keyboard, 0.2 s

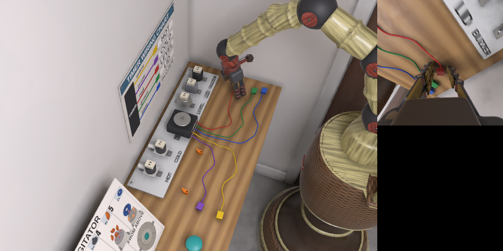R 208 1360 1129, 24 97 11, -45 1 89, 38. Camera 1385, 0 82 57, 100 0 0

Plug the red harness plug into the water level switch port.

> x38
